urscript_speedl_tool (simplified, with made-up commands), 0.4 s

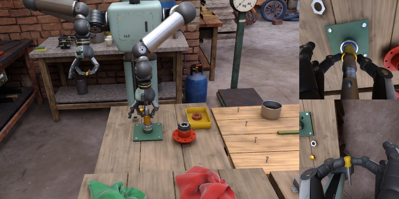R -339 503 1222, 1 96 -28, -100 1 0, 8, tips 0 -16 128, 23 78 145, 0 9 130, -23 78 145. L -46 657 1073, 0 100 1, 98 0 -22, 28, tips 0 24 145, 23 -78 145, 0 -22 147, -23 -78 145. Base. Camera 1544, -2 47 88, 100 5 0

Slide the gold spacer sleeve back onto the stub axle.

right: speedl(in_tool([0.000, 0.000, 0.000, 0.00, 0.00, 0.00]), a=5)
right: rq_move(255)
right: set_thumb([0.000, 0.000, 0.000])
right: set_index([0.000, 0.000, 0.000])
right: set_middle([0.000, 0.000, 0.000])
right: set_ring([0.000, 0.000, 0.000])
left: speedl(in_tool([0.000, 0.000, 0.003, 0.00, 0.00, 0.00]), a=5)
left: rq_move(195)
left: set_thumb([0.000, 0.037, 0.010])
left: set_index([0.000, 0.000, 0.000])
left: set_middle([0.000, -0.053, 0.018])
left: set_ring([0.000, 0.000, 0.000])
set_base([0.000, 0.000, 0.000])
